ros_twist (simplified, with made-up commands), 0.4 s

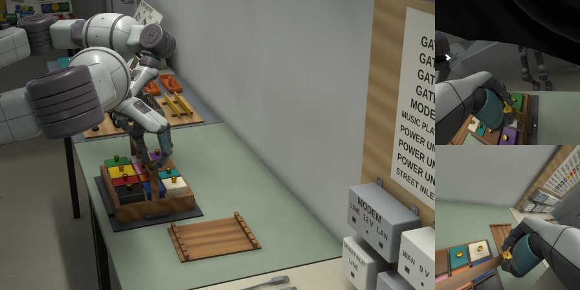R 675 -134 1022, 0 2 -100, 67 -74 -2, 17, tips 21 38 153, 34 75 154, 9 76 154. L 678 128 1021, 1 -2 -100, 80 60 -1, 16, tips 21 -40 153, 34 -76 154, 9 -77 154. Base. Camera 364 -1604 1708, 29 87 -40, 95 -32 -2

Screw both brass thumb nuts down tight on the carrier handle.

right_twist: {linear: {x: 0.002, y: 0.002, z: 0.000}, angular: {x: 0.00, y: 0.00, z: -1.63}}
right_gripper: {position: 0.001}
right_thumb: {thumb_x: 0.002, thumb_y: 0.013, thumb_z: -0.003}
right_index: {index_x: -0.002, index_y: -0.008, index_z: -0.001}
right_middle: {middle_x: 0.000, middle_y: -0.008, middle_z: -0.002}
left_twist: {linear: {x: 0.000, y: -0.003, z: 0.001}, angular: {x: -0.01, y: 0.00, z: -1.62}}
left_gripper: {position: 0.001}
left_thumb: {thumb_x: 0.000, thumb_y: 0.000, thumb_z: 0.000}
left_index: {index_x: 0.000, index_y: 0.000, index_z: 0.000}
left_middle: {middle_x: 0.000, middle_y: 0.000, middle_z: 0.000}
cmd_vel: {linear: {x: 0.000, y: 0.000}, angular: {z: 0.000}}
